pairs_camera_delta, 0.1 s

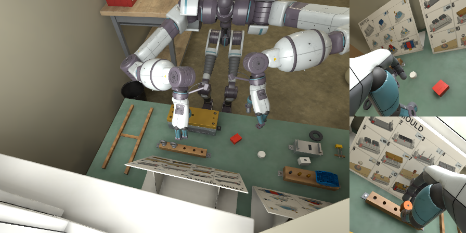R 44 67 903, 11 57 82, -26 81 -53, 19, tips 22 39 152, 33 78 154, 9 79 154. L 355 8 907, 11 56 82, -28 -77 57, 41, tips 22 -16 146, 22 -100 148, 8 -54 93. Base. Camera 925, -11 -56 -82

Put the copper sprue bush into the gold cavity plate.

R: position x=+14 y=-46 z=+15 rotation rx=+0.3 ry=-0.1 rz=-0.1 grip=-15 thumb thumb_x=+1 thumb_y=+11 thumb_z=-3 index index_x=-1 index_y=-5 index_z=-1 middle middle_x=+0 middle_y=-6 middle_z=-2 | L: position x=+0 y=-1 z=+0 grip=+1 thumb thumb_x=+0 thumb_y=+0 thumb_z=+0 index index_x=+0 index_y=+0 index_z=+0 middle middle_x=+0 middle_y=+0 middle_z=+0 | base forward=+0 left=+0 turn_left=+0.0
